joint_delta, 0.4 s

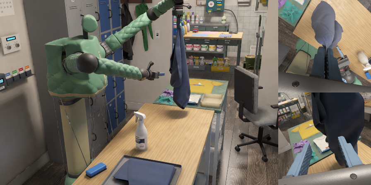R joints 114 50 -125 130 -46 -13 -40, 669 -16 1236, 40 89 -20, 91 -41 0, 51. L joints 128 31 -97 83 120 -106 -103, 772 122 1566, 0 0 -100, 38 -93 0, 4. Torso joints 781. Base. Camera 1238 -2026 1861, -32 88 -35, 94 33 -3

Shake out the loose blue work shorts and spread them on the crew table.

R475430530457514480505500 L502500501501500500501496 B500500500
